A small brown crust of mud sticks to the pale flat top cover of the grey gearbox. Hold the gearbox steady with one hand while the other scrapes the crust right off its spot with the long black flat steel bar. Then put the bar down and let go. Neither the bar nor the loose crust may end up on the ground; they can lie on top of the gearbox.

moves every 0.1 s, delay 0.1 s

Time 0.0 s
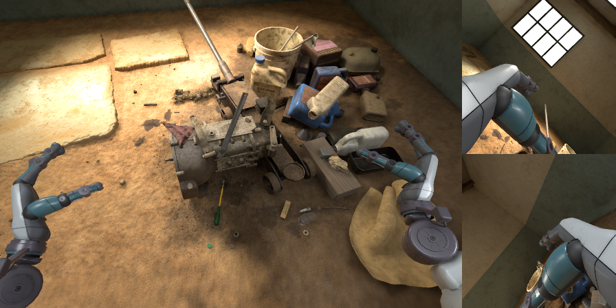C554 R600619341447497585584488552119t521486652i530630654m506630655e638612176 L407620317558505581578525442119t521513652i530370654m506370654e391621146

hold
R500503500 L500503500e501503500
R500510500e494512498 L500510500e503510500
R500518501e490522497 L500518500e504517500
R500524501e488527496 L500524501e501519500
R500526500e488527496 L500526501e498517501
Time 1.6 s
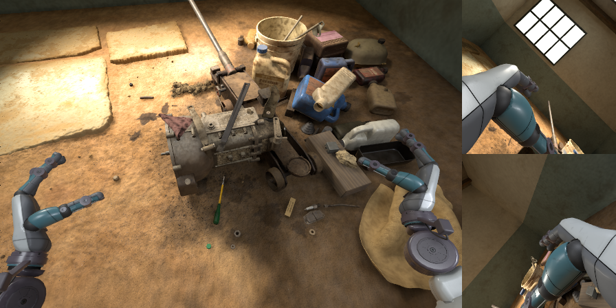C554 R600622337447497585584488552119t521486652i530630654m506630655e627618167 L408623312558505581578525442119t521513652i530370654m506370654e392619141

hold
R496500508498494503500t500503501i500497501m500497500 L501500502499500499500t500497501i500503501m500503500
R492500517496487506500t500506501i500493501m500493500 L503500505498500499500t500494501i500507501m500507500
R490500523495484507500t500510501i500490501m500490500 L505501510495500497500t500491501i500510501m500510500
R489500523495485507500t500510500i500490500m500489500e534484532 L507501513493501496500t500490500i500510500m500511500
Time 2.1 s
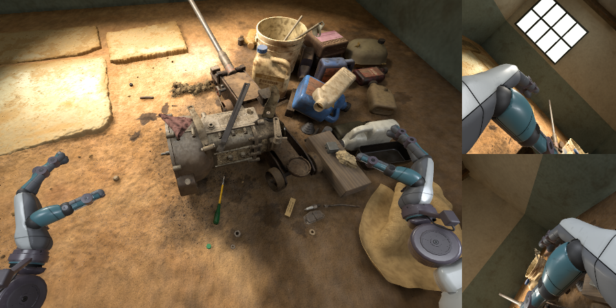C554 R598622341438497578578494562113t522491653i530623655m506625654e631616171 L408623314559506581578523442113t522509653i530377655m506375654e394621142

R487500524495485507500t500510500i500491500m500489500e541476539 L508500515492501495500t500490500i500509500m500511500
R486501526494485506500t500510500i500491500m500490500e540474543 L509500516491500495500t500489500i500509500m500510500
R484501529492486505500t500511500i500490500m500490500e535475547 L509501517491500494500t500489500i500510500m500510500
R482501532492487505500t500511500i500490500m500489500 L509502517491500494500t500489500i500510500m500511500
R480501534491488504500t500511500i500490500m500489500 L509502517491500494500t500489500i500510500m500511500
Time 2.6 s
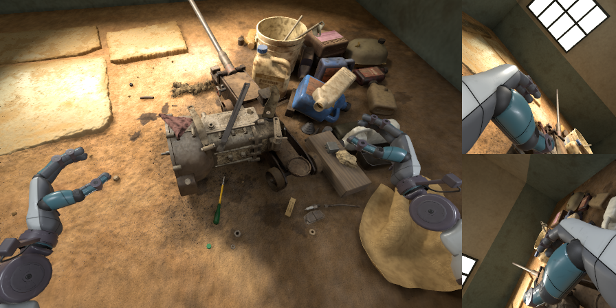C554 R589622354420496560559511580079t522508653i530607655m506608654e649605193 L413623322561511579579505439079t522492653i530393655m506392654e422639152

R480502536490490503500t500511500i500490500m500489500 L510502517491501495500t500489500i500510500m500511500e524514528
R479501535490492503500t500510500i500489500m500489500e481527529 L509501516491501495500t500491500i500504500m500505500e507508523
R480502533490494502500t500509500i500489500m500489500 L507501514492500496500t500498500i500505500m500505500e498504519
R481503535490496501500t500509500i500494500m500495500e463541527 L508501514492500496500t500498500e496503518
R474504539488498501500t500502500i500495500m500495500e452548532 L509502516492501495500t500497499i500505499e491503519
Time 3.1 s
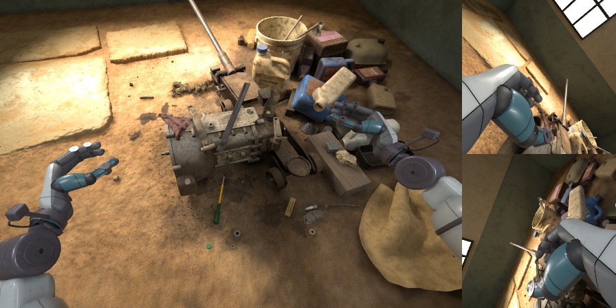C554 R577623372412500547545528585046t522524653i530591655m506590655e649608214 L418625330563517576578488439055t522480653i530404655m506405654e433645165

R471503544486500500500t500502500e450542542 L509502517491501494500t500501500i500501500e487502521
R469504546484503499500m500499500e448536548 L509503517490501494500t500499500e488502522
R468504546483505498500t500509498i500493498m500497499 L509503517491501495500e496503525
R466505546482506497500t500502500i500499500m500499500 L510504518491501495500t500499500e503505527
R466506545482506496500t500502500i500498500m500499500 L511503517491501494500e499503527
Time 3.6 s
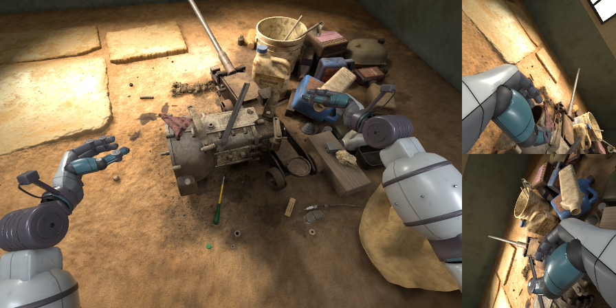C554 R561626395413512547547550573034t522530652i530584654m506586654e625627236 L423626339566522572575470441052t522478653i530405655m506406654e428647176

R467508544482506496500t500498501i500503501 L510503517490501494500e485499525
R468509542481506496500i500502500m500501500 L509504517490501495500e481498522
R469511540481506496500 L510505517491501495500e489499525
R471512537481505497500 L510505516491501495500e498500526
R472514534481505497500 L510505516491500494500e501500527
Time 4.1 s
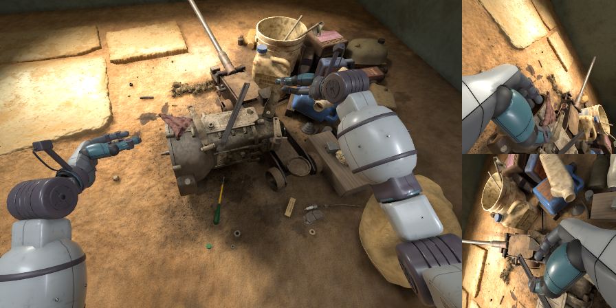C554 R543632417419533548556567548037t521529653i530587655m506587654e603627267 L428629348569526567570453446052t522478653i530405655m506406654e424647190

R474515531481504497500 L510506516490500494500e501500527
R476516527481504497500 L511507516490501494500e503500527
R479516524481504497500 L511508515491501495500e503499525
R480516520481505497500 L510509514491501495500
R483517517482505497500 L510510513491501495500
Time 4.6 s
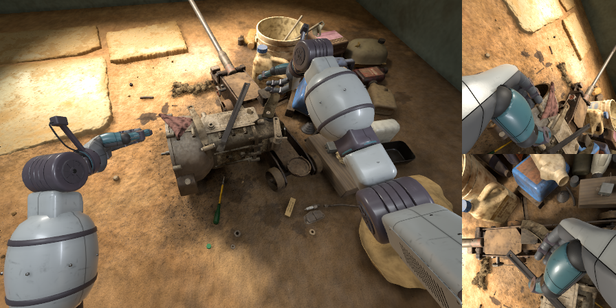C554 R530641431424552538561577519038t521529653i530587655m506587654e585616292 L434633356573529562563437455052t522478653i530405655m506406654e425647204

R485518514482505498500 L510511511491501495500e497497519
R487518511482505498500 L508509508493501496500e491496513
R487518509482505497500 L504506505495500497500e492497508
R490514506486504497500 L502503503
R496507502493502498500 L501502501499500499500
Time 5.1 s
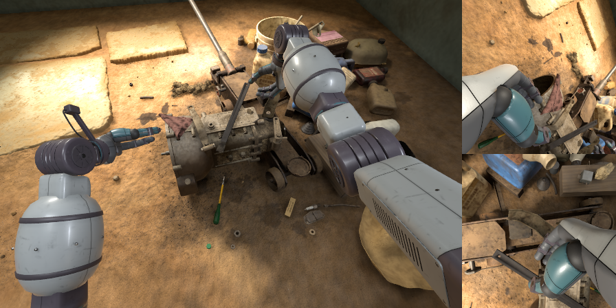C554 R523651437429565525565575489038t521529653i530587655m506587654e567599311 L438637360576530558557427463052t522478653i530405655m506406654e423645212

hold
L500500500
R500500500500500500500
R499501500
R497503501501500500500 L500500500
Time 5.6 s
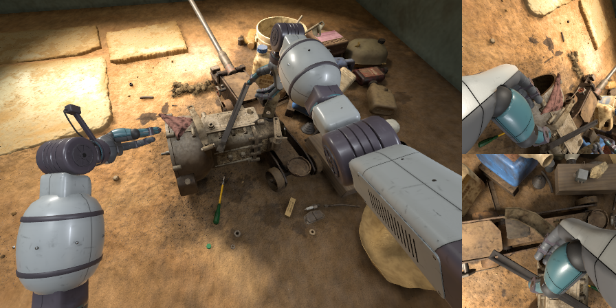C554 R522652437429567524565574485038t521529653i530587655m506587654e564594314 L438637361576530557557427463052t522478653i530405655m506406654e423645213

R491508502503500499500
R485516502506500498500
R480521503507500498500
R480522504507500498500
R484520504505501499500
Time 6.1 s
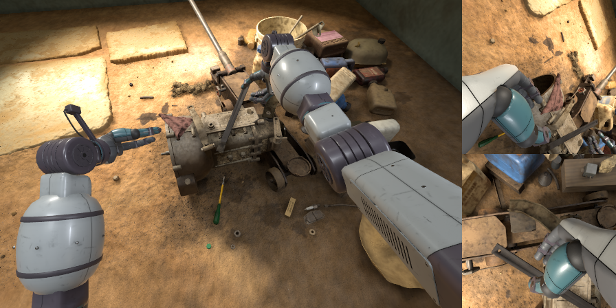C554 R515659438431566529567574492038t521529653i530587655m506587654e561597312 L438637361576530557557427463052t522478653i530405655m506406654e423645213

R487519503503501499500
R490516503
R491513502
R492509502
R495505501500500500500
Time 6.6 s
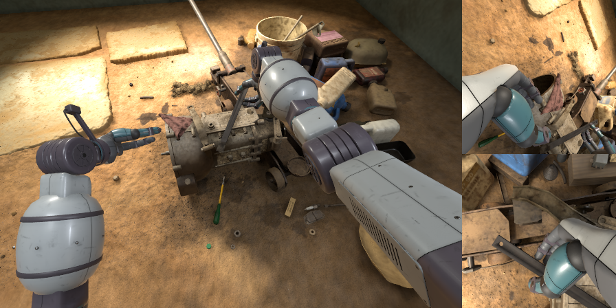C554 R509668439432566532568573494038t521529653i530587655m506587654e554597312 L438637361576530557557427463052t522478653i530405655m506406654e423645213

R498502501
hold
R499500501
Rt500502500i500499500m500499500
Rt500505500i500495500m500495500
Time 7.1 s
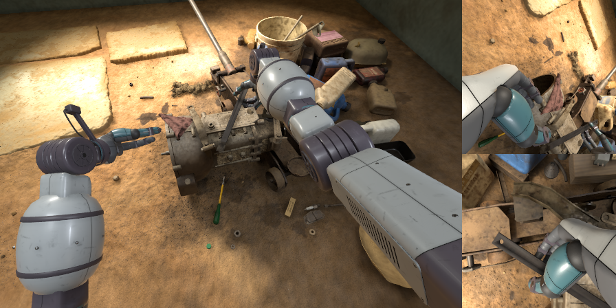C554 R508669440432566532568573494038t521529653i530587655m506587654e553596313 L438637361576530557557427463052t522478653i530405655m506406654e423645213

Rt500505500
Rt500505500i500495500m500495500
Rt500504500i500495500m500495500
Rt500504500i500495500m500495500
Rt500504500i500495500m500495500
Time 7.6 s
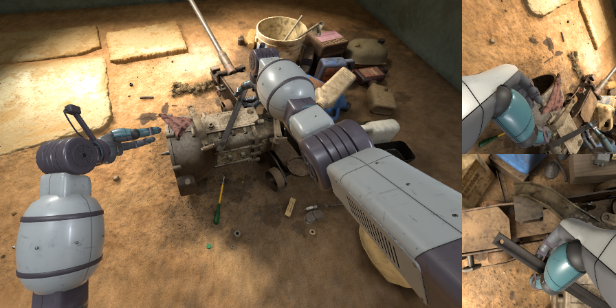C554 R508668440432566532568573494025t522536653i530580655m506581654e553596313 L438637361576530557557427463052t522478653i530405655m506406654e423645213

Rt500504500i500499500m500495500
Rt500504500i500501500m500495500
Rt499505500m500495500
Rt499505500m500495500
Rt500505500m500495500
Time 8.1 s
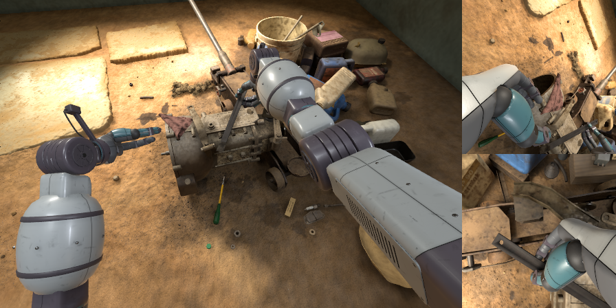C554 R508669440432566532568573494013t521543653i530579655m506572655e553596313 L438637361576530557557427463052t522478653i530405655m506406654e423645213

Rt500505500m500499500
Rt501505499i500495499m500498499
Rt502516494i500487496m500493496
Rt503527488i500480493m500489494
Rt502523490i500485495
hold
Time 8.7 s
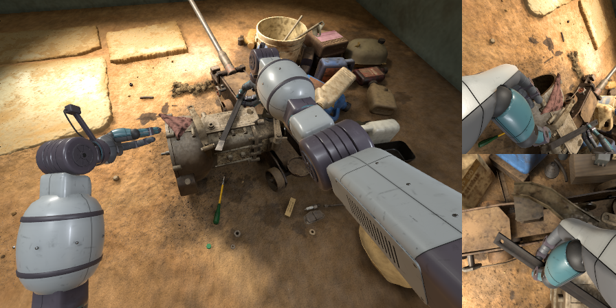C554 R508668440432566532568573494000t522550652i530573653m506568653e553596313 L438637361576530557557427463052t522478653i530405655m506406654e423645213

Rt502523490i499486495
Rt502526488i499484494m501491496
hold
Rt502527488i500483494m501490496
R500499500500500501500t501522491i500486495m501491497
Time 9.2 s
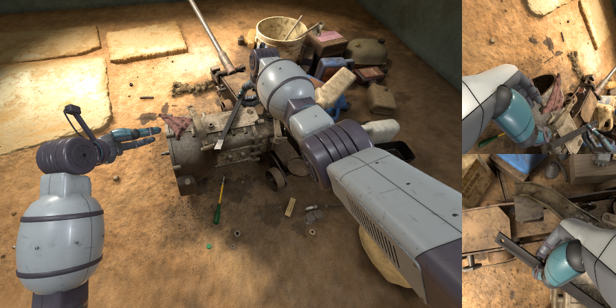C554 R508668440432566531568573494000t522551652i530573653m506568653e553596313 L438637361576530557557427463052t522478653i530405655m506406654e423645213

R501498500499500503500t500518493i500489496m500493497
R502495500498500506500m500493497
R503491500498499510500i499490497
R506486500497500514500t501522491i499489496m501491496
R509482500496502516500t502525489i499487495m501489495
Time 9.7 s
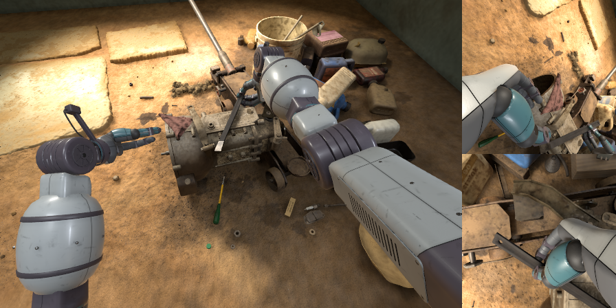C554 R508666440426560530561579493000t522550652i530571653m506569654e554596313 L438637361576530557557427463052t522478653i530405655m506406654e423645212

R512479500495503517500t503528487i500486494m501487493
R515477500495504518500m501485492
R521475501496506517500i500488495
R527473503498508515500i499490496m500482491
R533472504499510513500e524510491
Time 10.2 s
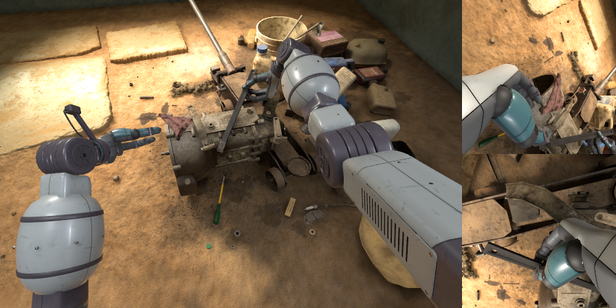C554 R515655440413538531535592483000t520551652i530568652m507574656e561596313 L438637361576530557557427463052t522478653i530405655m506406654e423645212

R537473505500512512500t507527488m500479489e525512489
R539473505501514511500
R540474505501514510500
R542479503501515508500
R544485501501517506500
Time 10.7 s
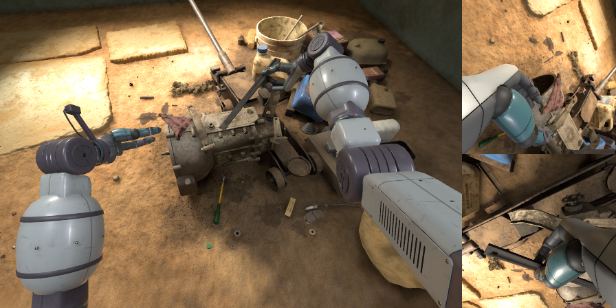C554 R534641444417521551511597479000t518551652i529568652m503573655e573604306 L438637361576530557557427463052t522478653i530405655m506406654e423645212

R545492498501518504500
R546494498501519502500
R547496498501519502500
R546497498501519502500
R543502501501518501500t509527488i500492497m504479490
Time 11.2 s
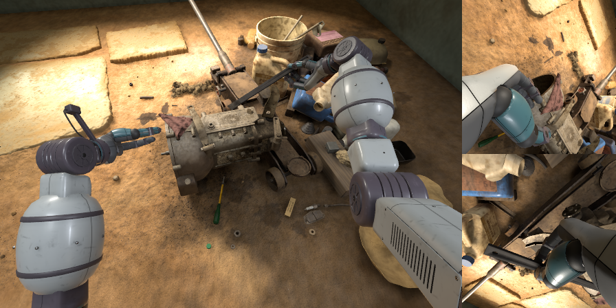C554 R559636445437515576500598480000t518551652i529568652m503573655e581614296 L438637361576530557557427463052t522478653i530405655m506406654e423645213

R540508504501517501500e507506491
R536514506500515500500e506502495
R532516507500513500500
R522511506500510500500m499477488
R513507503499506500500
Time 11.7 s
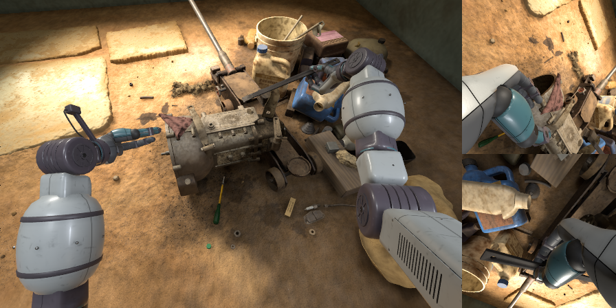C554 R581641448461514591495598482000t519551652i529568652m509575656e584617292 L438638361576530557557427463052t522478653i530405655m506406654e423645212

R505502502
hold
Rt509527488i500494498m494476487
hold
hold
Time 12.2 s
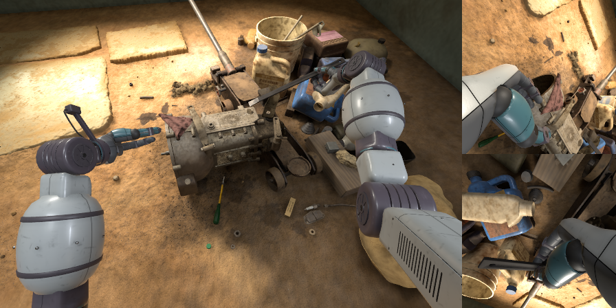C554 R584644449466515593494598482000t519551652i529567652m512575656e584616292 L438638361576530557557427463052t522478653i530405655m506406654e423645212

R500499499500500502500t515527488m506479489
R501499500500499501500t512527488i499488495m506484492 L500501500500500501500
R503498500499495499500 L500504500499501503500
R505495501498491497500 L500512500496501506500
R507494501497488495500t508526488i500491496m499479488 L500522500493501510500
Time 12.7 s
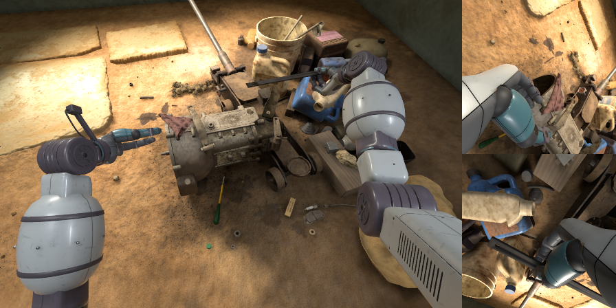C554 R584643449464515592495598482000t521551652i529570653m508572655e585616292 L438638361576532557558427463052t522478653i530405655m506406654e423645212

R505495501498489495500 L501531500490502514500
R503496500500493495500 L501534501489502516500
R500499500501497494500 L503534502490502514500t500499500i500501500m500501500
R499499500502499493500i500489496m504482491 L507533504493501511500
R499499500503500492500 L511531506495501507500t500497500i500504500m500503500e504499508
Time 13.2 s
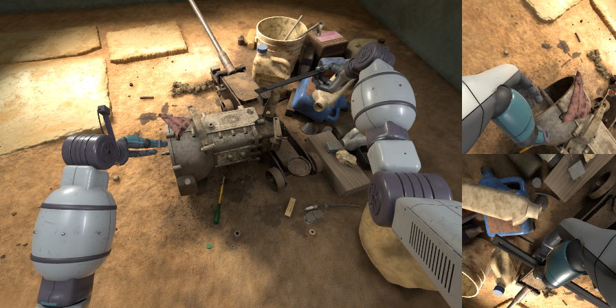C554 R586642449452521585509598481000t521551651i529571653m502569653e589611296 L438655361567557547573437472052t522478653i530406655m506406654e420644217

R499499499504500491500 L514527508m500501500e507500507
R499498499505500490500 L514521510t500490499i500508499m500503499e509501506
R499498499505500489500 L513515509t500499500i500503500m500502500
R498499499505500489500 L510510507t500498500i500505500m500504500
R499498500505500489500 L507506504t500498500i500504500m500504500
